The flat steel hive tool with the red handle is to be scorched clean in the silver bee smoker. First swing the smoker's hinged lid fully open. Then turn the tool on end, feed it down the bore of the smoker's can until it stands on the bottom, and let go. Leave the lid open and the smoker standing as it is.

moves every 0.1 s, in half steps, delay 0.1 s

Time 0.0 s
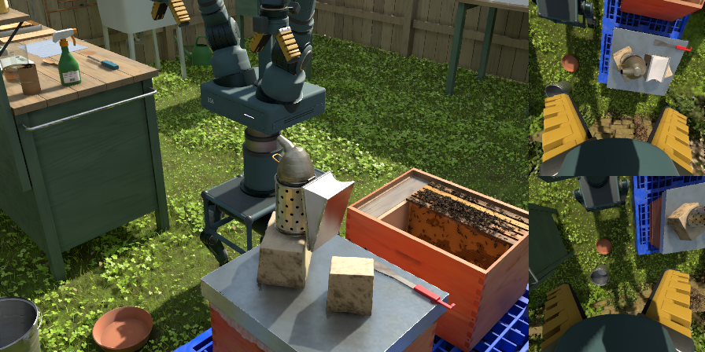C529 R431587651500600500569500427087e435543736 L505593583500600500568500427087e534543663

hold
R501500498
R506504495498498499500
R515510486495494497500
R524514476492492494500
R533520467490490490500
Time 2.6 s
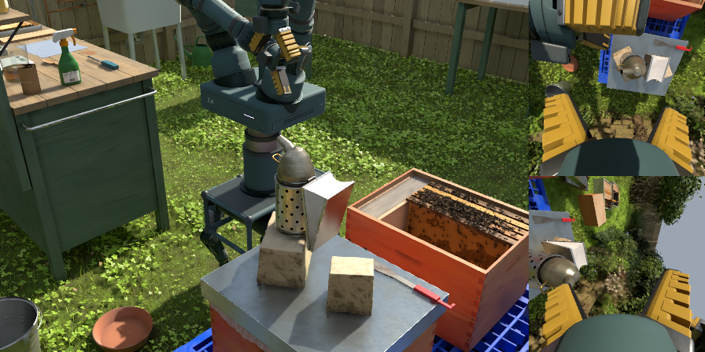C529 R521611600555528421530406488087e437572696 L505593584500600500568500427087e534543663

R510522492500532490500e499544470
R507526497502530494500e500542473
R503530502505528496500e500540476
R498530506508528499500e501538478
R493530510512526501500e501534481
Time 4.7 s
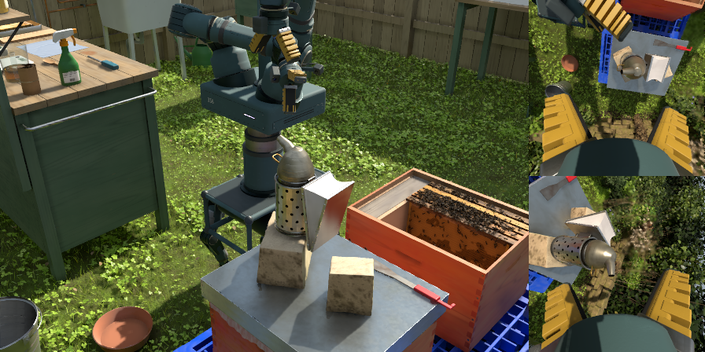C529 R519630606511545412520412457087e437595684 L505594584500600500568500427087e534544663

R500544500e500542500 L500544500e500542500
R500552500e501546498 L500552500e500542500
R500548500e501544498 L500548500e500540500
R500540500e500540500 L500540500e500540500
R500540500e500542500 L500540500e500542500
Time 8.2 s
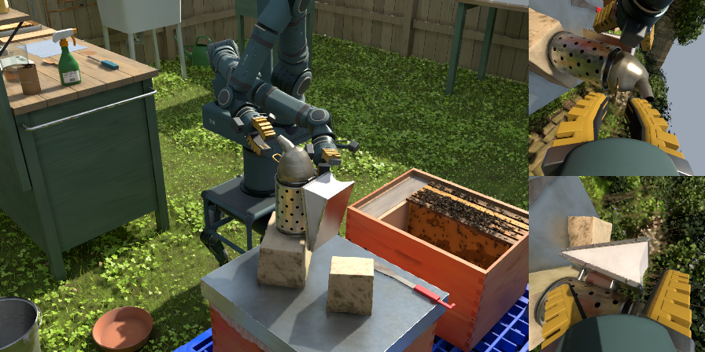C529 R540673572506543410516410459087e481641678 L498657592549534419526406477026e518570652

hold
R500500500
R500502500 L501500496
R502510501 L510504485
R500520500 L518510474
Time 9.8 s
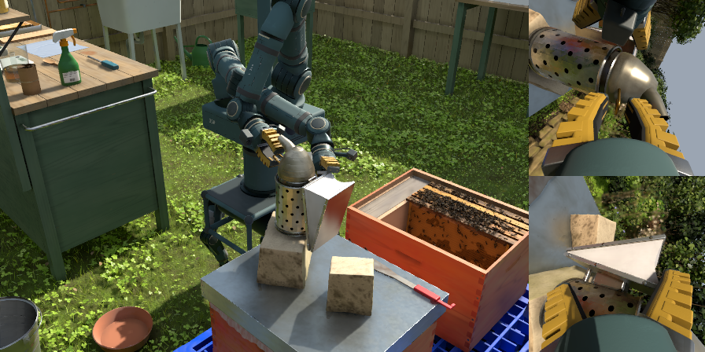C529 R540679572505541409517410461087e481644678 L505660583549533419525406477023e518573647

hold
hold
hold
hold
hold
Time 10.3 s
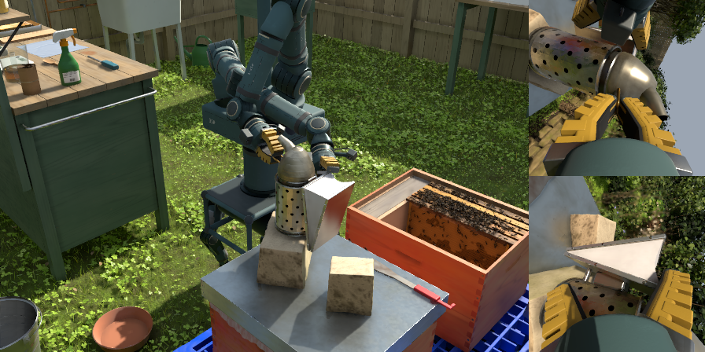C529 R539679572505541409517410461087e481644678 L505660583549533419525406477002e518573647

hold
R494530498 L501502496502500501500
R492534497 L501500496503500502500
L503494495505500506500
R491534499 L503488495510500510500
L502482494512500511500
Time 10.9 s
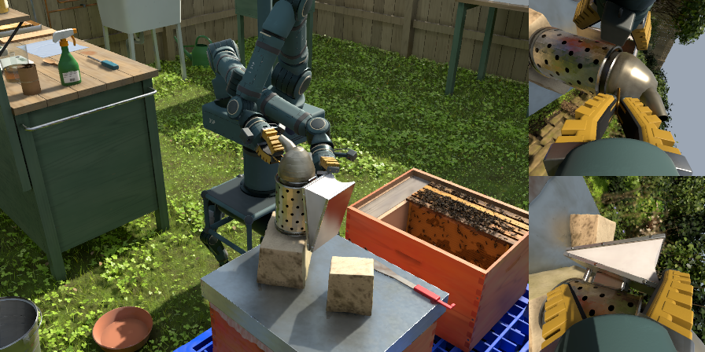C529 R540679572505540409517409461087e481644678 L506659583548538421529408474002e521571650

L500478493511500512500
L499478494514500512500
L501478496512502511500
L500482497507502507500
hold
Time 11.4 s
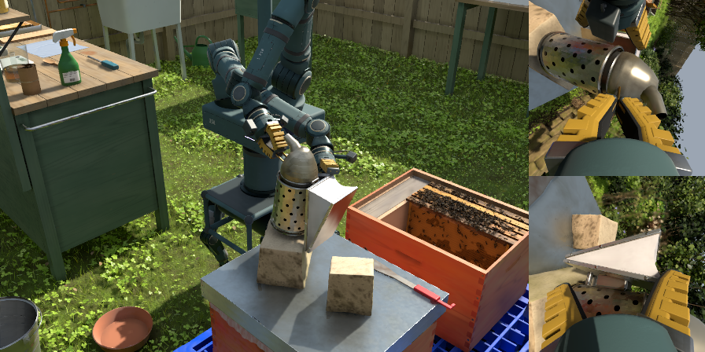C529 R539682572505541409517410460087e481646678 L506654581542551425539415464000e527567657

hold
hold
hold
hold
hold
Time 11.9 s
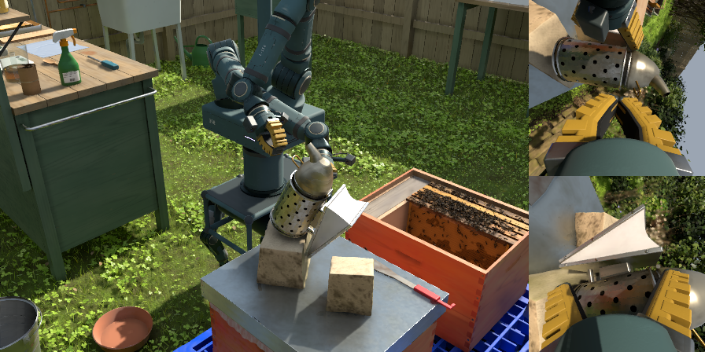C529 R538683572505542410516410459087e481646678 L506654581542552425539415464000e527567657

hold
hold
L500500500
hold
hold
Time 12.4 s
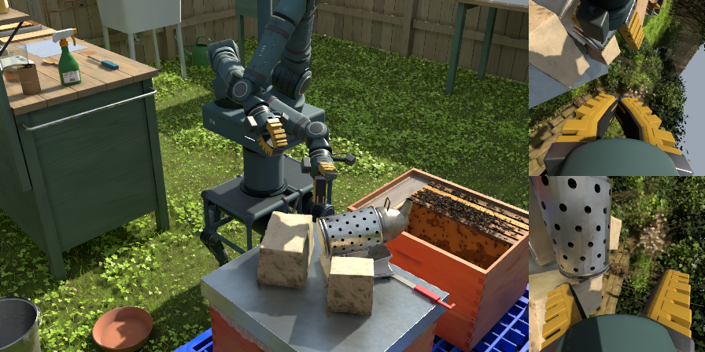C529 R538683572505542410516410459087e481646678 L506654581542552425539415464000e527567657

hold
hold
hold
hold
hold
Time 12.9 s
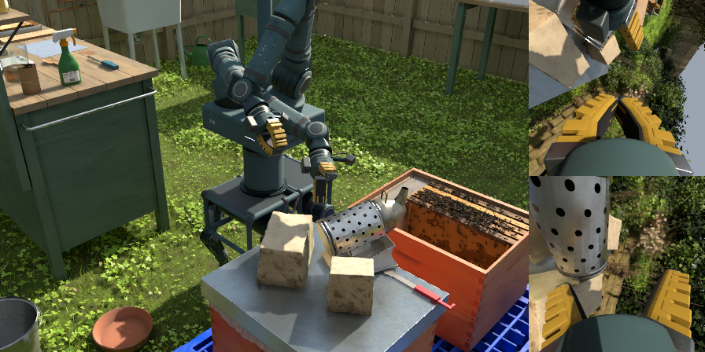C529 R538683572505542410516410459087e481646678 L506654581542552425539415464000e527567657

R494496515 L505486496507500500540
R486490534 L516472492517502500540
R473484549 L531466490526502498540
R465482561 L546464486531500497540
R460482565 L553470484533502499540
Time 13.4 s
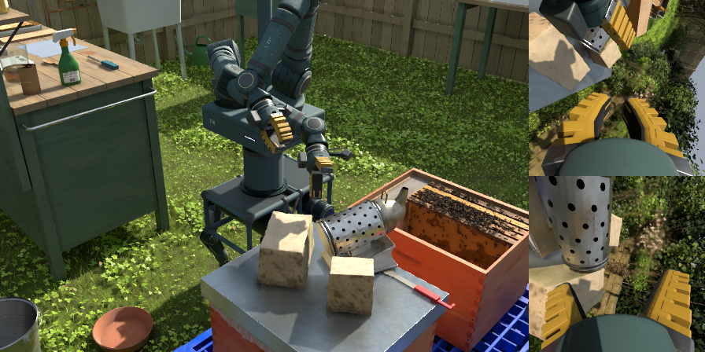C529 R533680582505542409516410459087e466638676 L513647579543564436538423449048e533564663

R460482565 L556478486534502500539
R461484558e432472506 L562484488536502498500
R464486551e441480507 L564490486536504498500
R470488543 L565494484534502500500
R477490533 L565498484533502499500
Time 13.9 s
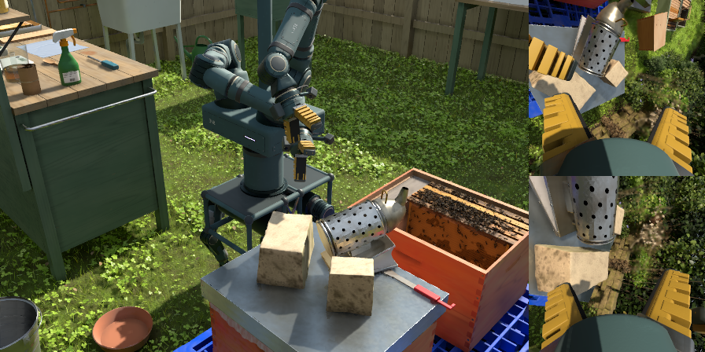C529 R524676596505542410516410459087e448630677 L528643575542580457536441428087e537564664

R487496518 L564504486534502497500
L562508485536502498500
R498500499 L561512482536502498500
L563516480534504497500
L555520480533504499500
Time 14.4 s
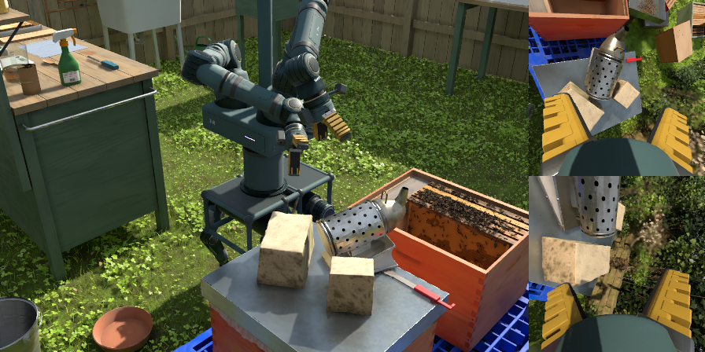C529 R521675600505542410516410459087e446629678 L546645571543589484535467412087e536569654

L548522480530502499500
L537522482524500497500
L525520486518500498500
L511512491
hold
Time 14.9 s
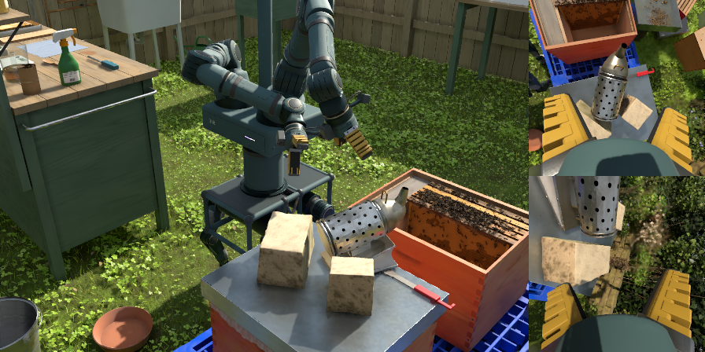C529 R522675600505542410516410459087e446629678 L556651566543590504533489406087e534577643

hold
hold
R498500503501500491500 L513506502499502504460
R494498505501500481500 L528510505500502510460
R489496505501502474500 L540516509499502516460
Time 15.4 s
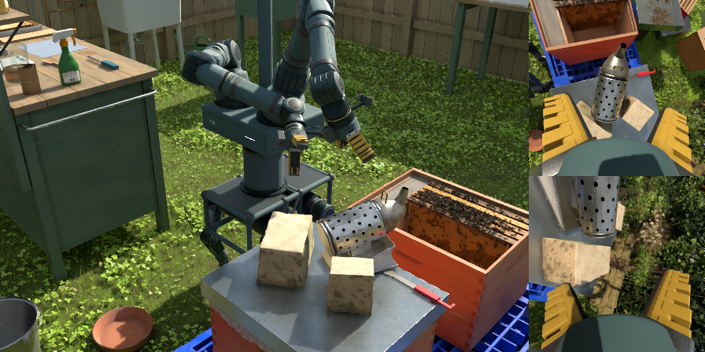C529 R521675600507543410512410458087e443630678 L558651566541591504533489406087e536577643

R485498504501502467500 L548520509497502522500
R483502503502502462500 L552522510497504522462
R483502500502502462500 L554522511497504522500
R484504499501502464500e458548507 L551524511497502522500
R484504499501502464500 L551524511497502522500
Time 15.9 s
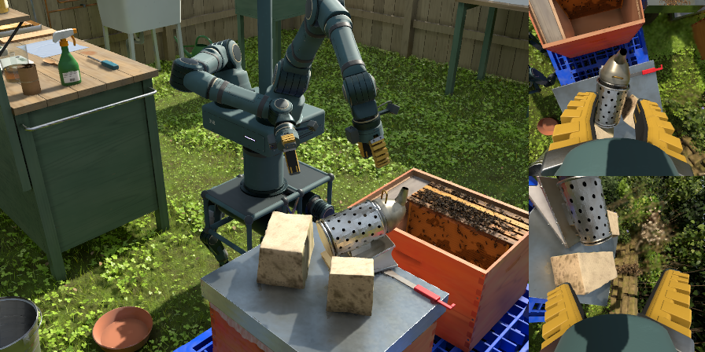C529 R516675601520539410478412457087e432639680 L573658569521598500532494405047e544578645

R482506497502500462500 L552526510497504522500
R482504497502500462500 L550526508497504522500
R484506499502502462500 L551530511498504523500
R485506497502502462500 L549532510498502523500
R483508496502502462500 L545532509497502522500
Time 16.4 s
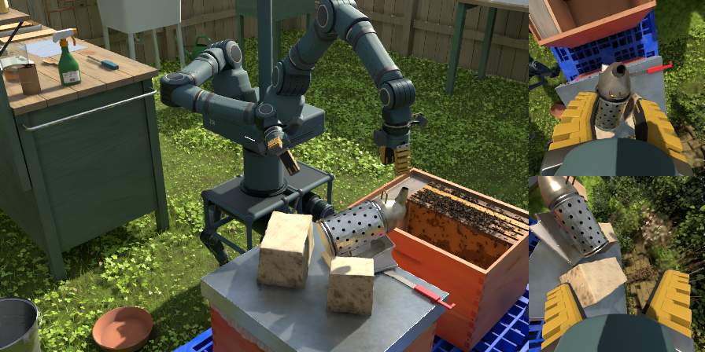C529 R512676600530533411451425456087e422654683 L586665572501600498530498405047e553584643

R483506496501502464500 L535530505496502519500
R483508496501502464500e480546518 L525530506497502515500
R486508495501502464500e482526515 L515526503499502512500
R483508496502502462500e484520513 L506514502
R483508496502502462500e486524512
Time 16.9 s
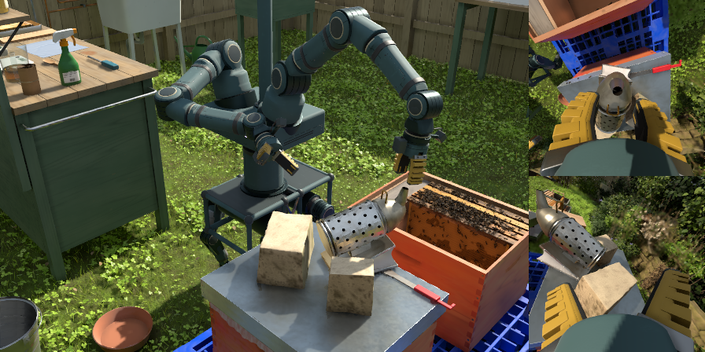C529 R508678599539521410425450456087e417665688 L593673573486599496528501404047e560590641

R485508497501502464500e488526514 L498500499
R486510495502502462500e490530515
R486512495502500462500e492534514
R486512495501500464500e494538515
R488510496501502467500e500540514
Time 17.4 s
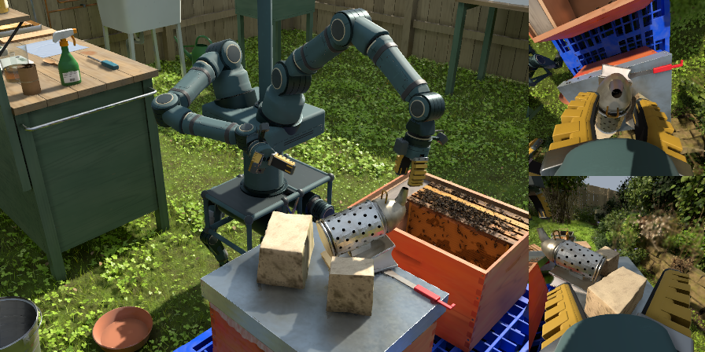C529 R504681598543508410412480456087e414673692 L593673573486599496528500404047e560590641

R491510496503502468500e504544515 L502500501499500502500
R494510498501502474500e505534511
R497508500501502481500e503520507
R500506500501500488500e502510504
hold
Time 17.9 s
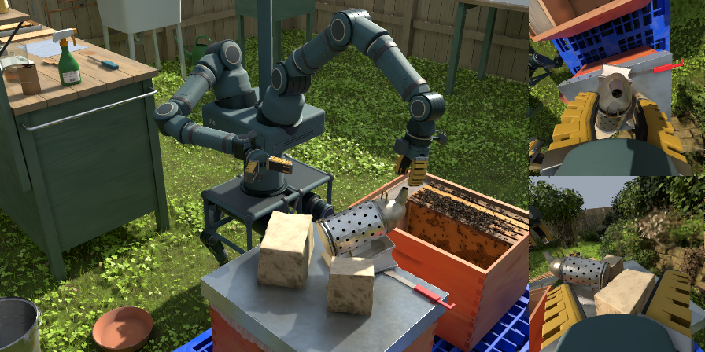C529 R502683597543500410410500457087e415680694 L593672573485599496528500404047e560590641

R498500499
hold
hold
hold
L496514499
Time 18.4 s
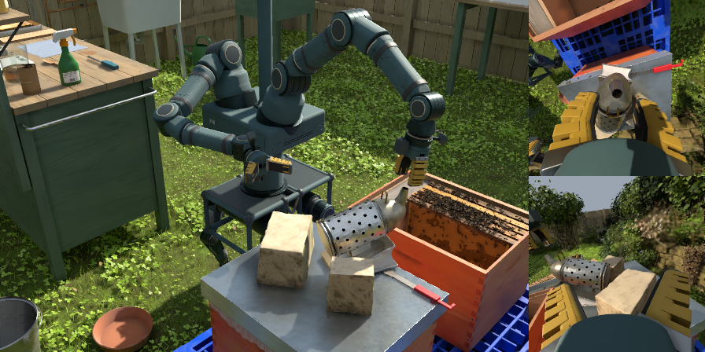C529 R502683597543500410410500457087e415680694 L593673573485599496528500404047e560590641

L494530498
L493542495
L493546495
L494542498
L494536498
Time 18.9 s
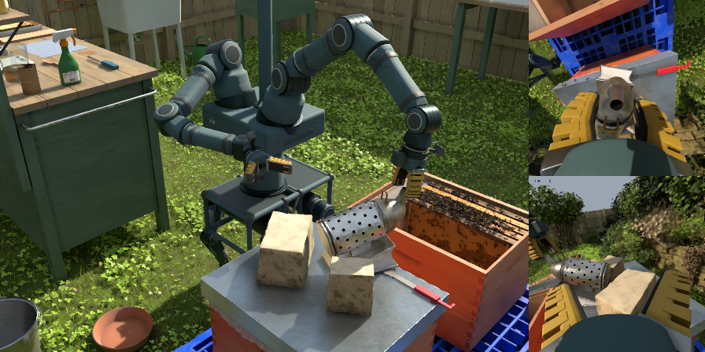C529 R502683597543500410410500457087e415680694 L591683572485599496528500404047e561594638

L496528499501498498500
L497520500
hold
hold
L500500500500500500460
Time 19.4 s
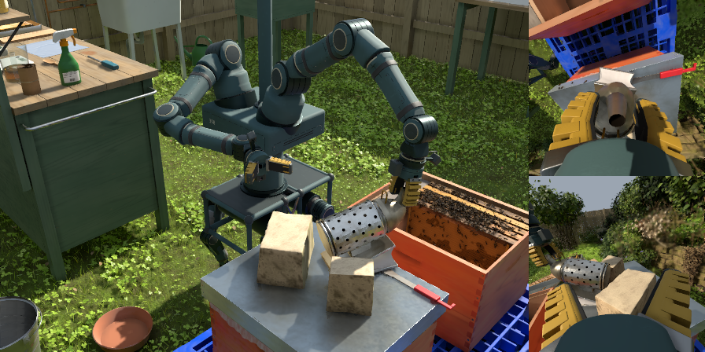C529 R502683597543500410410500457087e415680694 L591688572486599496529501404047e561596636

L498500499500500500460
L498500499500500500460
hold
hold
L501500498500500500468
hold
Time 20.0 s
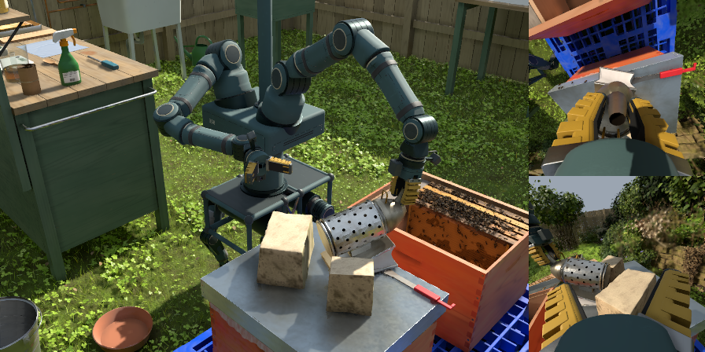C529 R502683597543500410410500457087e415680694 L591687572486599496529501404028e561596636

L498502499
hold
hold
L498502499499500502500
hold
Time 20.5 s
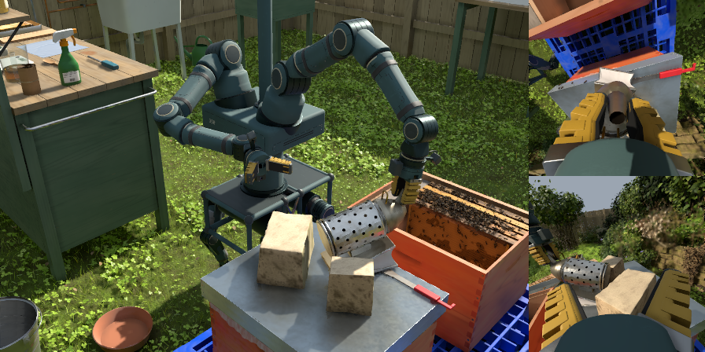C529 R502683597543500410410500457087e415680694 L591687572486599496529501404027e561596637

hold
L494496498501500496500
L491488496503500492500
L486478492504500488500
L485470490504500483500
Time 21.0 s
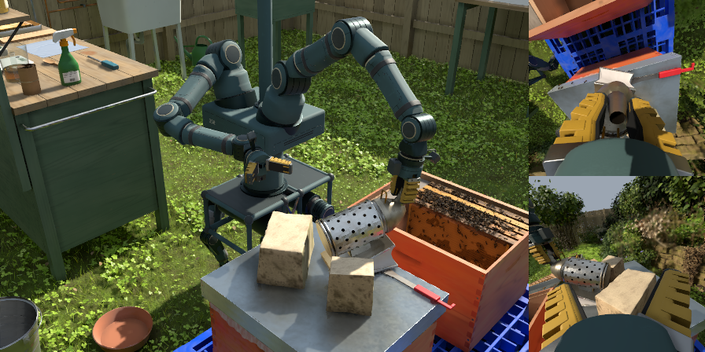C529 R502683597543500410410500457087e415680694 L589685571491600498529500404024e558594636

L478464489505500482500
L476460488505500479500
L474460489505500479500
L472460488505500479500
L472462488507500480500
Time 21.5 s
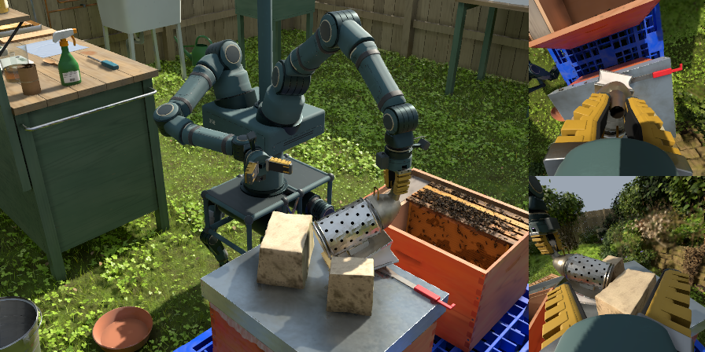C529 R502683597543500410410500457087e415680694 L582675568510599503529500404016e549588637

L470464487507500480500
L470468487507500480500
L474474489505500482500
L479480492505500486500
L485484494502498490500
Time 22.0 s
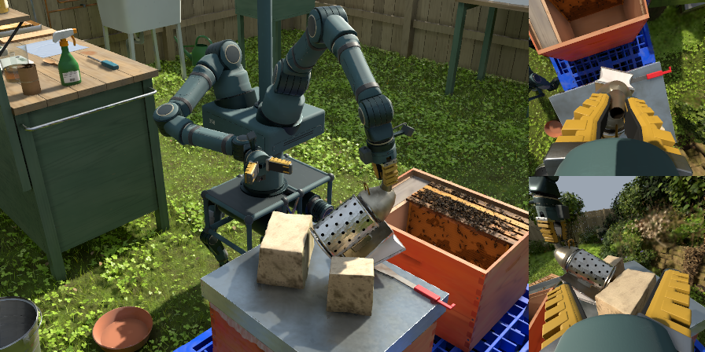C529 R502683597543500410410500457087e415680694 L575668565526596507529500404015e541586635

L491490496
L496496499501500498500
hold
hold
hold
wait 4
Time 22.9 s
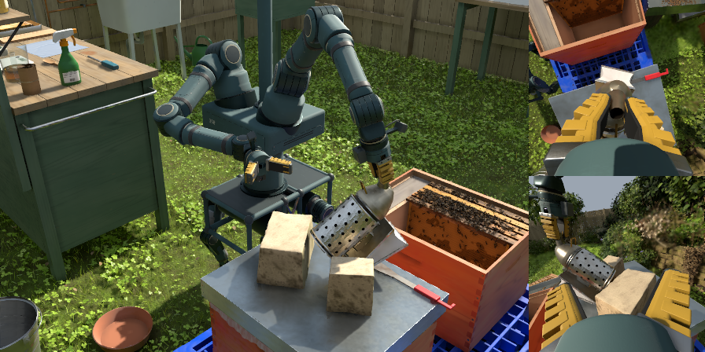C529 R502683597543500410410500457087e415680694 L574667564529595508529499404015e540586635

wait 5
L496494499502500497500
L492492497503500492500
L489490495502500490500
L489488495502500490500
L488488496502500490500
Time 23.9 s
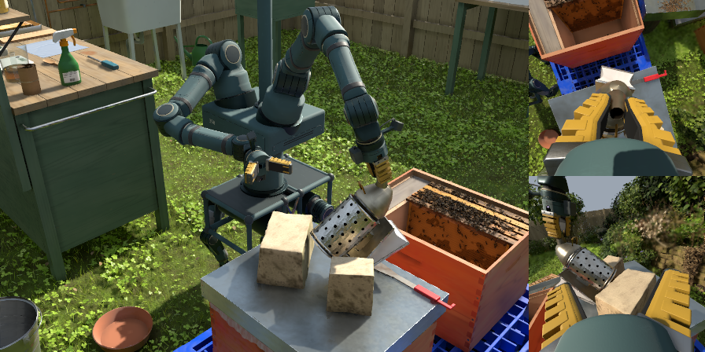C529 R502683597543500410410500457087e415680694 L572665563535593510529499404015e537586634

L490490498501500491500
hold
L500496500501500498500
L500498500
hold
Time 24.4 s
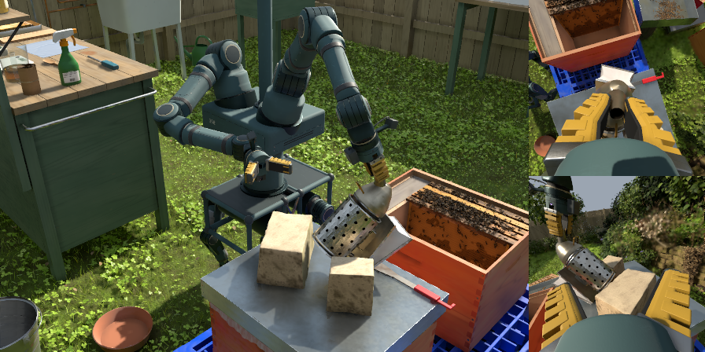C529 R502683597543500410410500457087e415680694 L570664563539591511529499404015e535586634

hold
L494496501501500498500
L490494500502498494500
L484494499503500492500
L481494496502500490500
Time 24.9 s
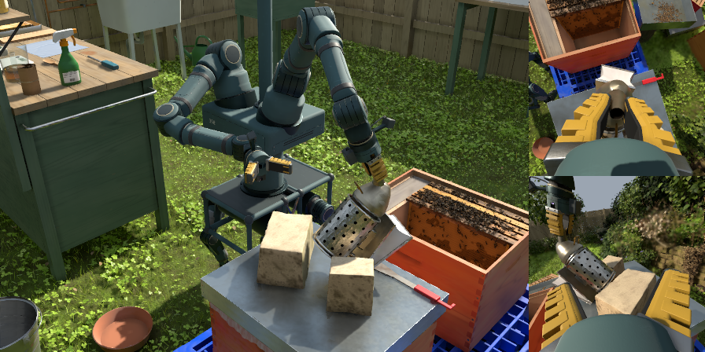C529 R502683597543500410410500457087e415680694 L568664563544589512529499404015e534587633

L478494497504500488500
L477494498504500488500
L478494497504500488500
L480494498504500488500
L482494497502500490500
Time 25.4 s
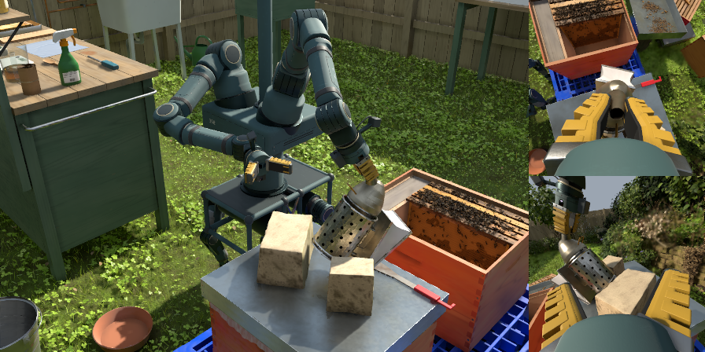C529 R502684597543500410410500457087e415680694 L562663562553584515529498404015e528588632

L486496500502500494500
L490496500501500496500
L493494500501500496500
hold
hold
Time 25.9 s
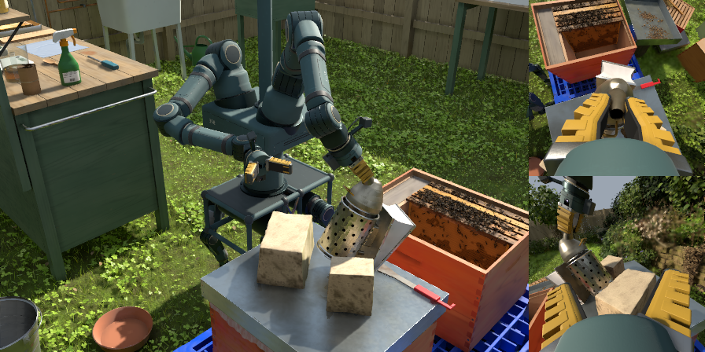C529 R502684597543500410410500457087e415680694 L560663561557581516529498404015e526588631

hold
L497492500
L497490500
L498488499
L500488500
L499488502
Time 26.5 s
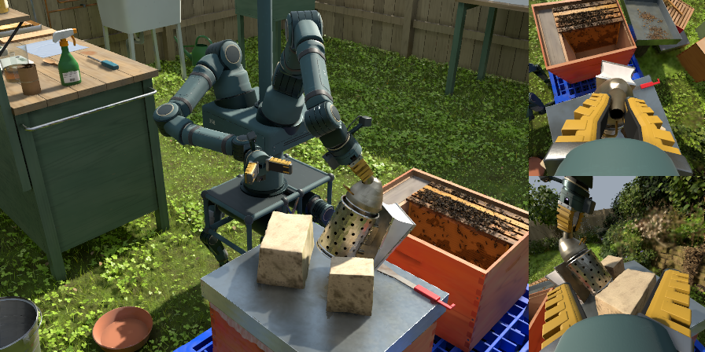C529 R502683597543500410410500457087e415680694 L560662561557581516529498404015e526588631

L499486502
hold
hold
hold
L497492500500502500500
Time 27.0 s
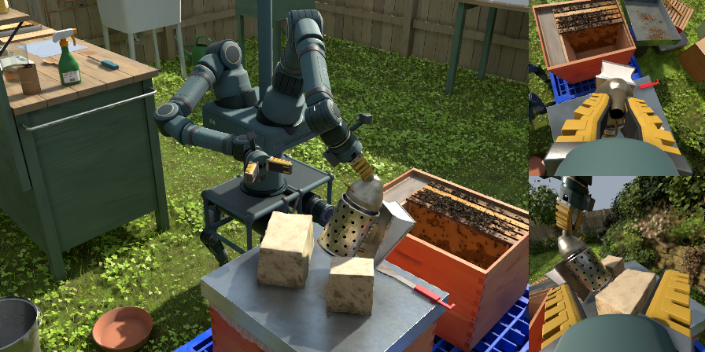C529 R502684597543500410410500457087e415680694 L560660561557581516529498404015e526588631

L497486500500506500500
L496478499500510500500
L496472499500512500500
L494466498500516500500
L492460497500520500500
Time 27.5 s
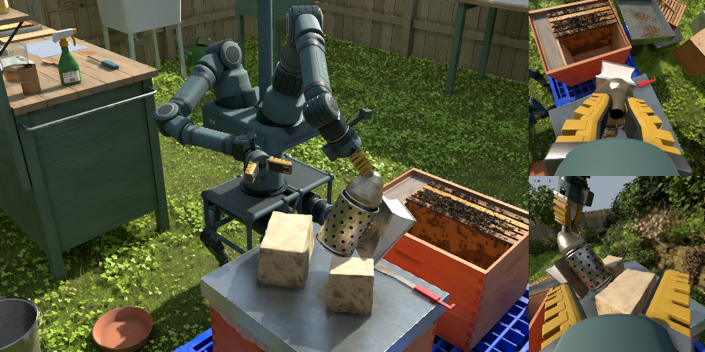C529 R502684597543500410410500457087e415680694 L559655561558581510519498402015e527584635

L487458498498522499500
L484460499498522499500
L483464500500520500500
L480464501500520500500
L477464501501522498500
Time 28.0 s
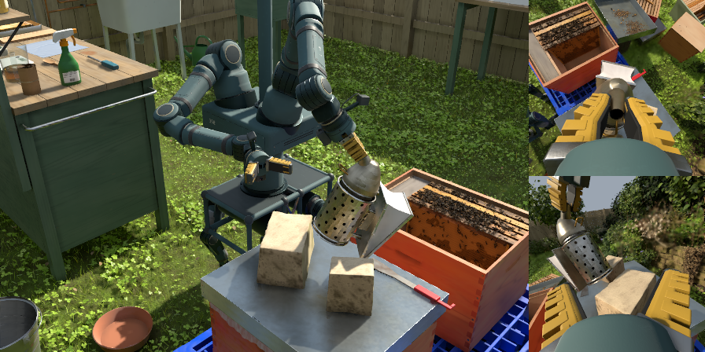C529 R502684597543500410410500457087e415680694 L555646560559580497499498400015e528578641

L474466502501522498500
L472470502500520500500
L471472504500520500500
L469476503500520500500
L466478503500522500500
